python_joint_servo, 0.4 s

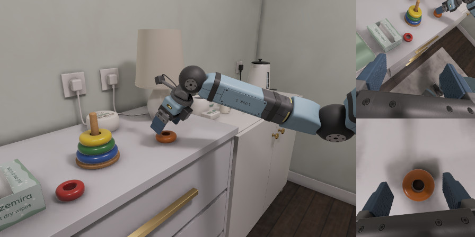R joints 37 23 -36 91 -153 78 24, 709 -213 930, 52 10 -85, 17 -98 0, 87. L joints 19 42 2 129 -103 82 -4, 503 306 1164, 50 -65 -57, -73 -67 12, 94. Torso joints 358. Camera 222 276 1195, 62 -70 -34, -75 -67 0
right.servo_j([0.640, 0.409, -0.633, 1.582, -2.674, 1.367, 0.426])
right.gripper.move(0.087)
left.servo_j([0.326, 0.739, 0.037, 2.248, -1.797, 1.423, -0.073])
left.gripper.move(0.094)
torso.move(0.358)

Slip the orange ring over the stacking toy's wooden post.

right.servo_j([0.626, 0.396, -0.648, 1.522, -2.688, 1.302, 0.416])
